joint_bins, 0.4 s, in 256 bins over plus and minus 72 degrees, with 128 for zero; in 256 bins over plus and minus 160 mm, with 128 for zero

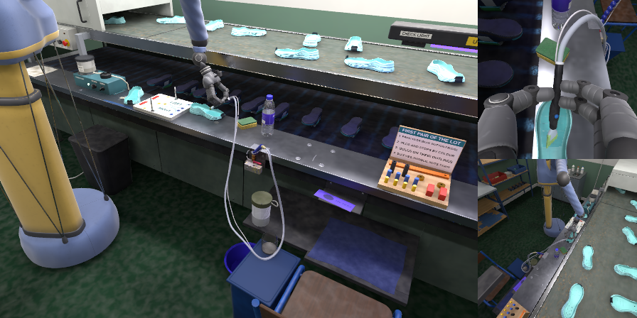R joints 13 93 -69 94 -56 -30 -50, 203 -959 855, -32 -49 -81, -84 54 0, 6, tips 0 -16 157, 15 13 159, -15 13 159. Torso joints 914. Base. Camera -1419 -1101 1562, 83 3 -55, 4 -100 1

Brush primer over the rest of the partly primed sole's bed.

127 124 127 126 129 121 129 0 128 128 128 128 128 128 128 128 128 128 128 128 128
